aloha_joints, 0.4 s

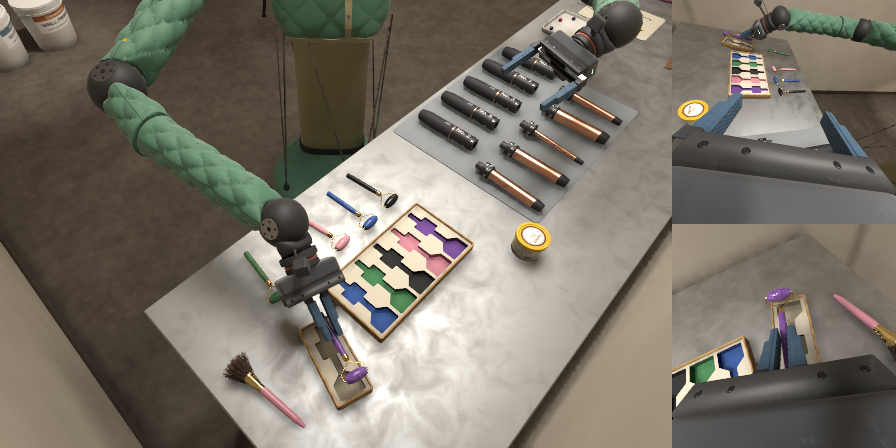R joints 75 26 -82 79 -135 39 38, 1048 7 71, 72 40 -56, 49 -87 1, 11. L joints -14 72 25 125 -57 54 -42, 597 402 244, 40 -83 -39, -89 -45 4, 110. Torso joints 644. Camera 1362 14 835, -58 0 -81, 0 100 0
[-0.248, 1.252, 0.428, 2.188, -0.999, 0.945, -0.739, 1.00, 1.301, 0.462, -1.426, 1.387, -2.361, 0.684, 0.667, 0.10, 0.644]

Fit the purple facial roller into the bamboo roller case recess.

[-0.246, 1.253, 0.425, 2.187, -0.998, 0.944, -0.740, 1.00, 1.301, 0.471, -1.423, 1.553, -2.402, 0.756, 0.727, 0.00, 0.644]
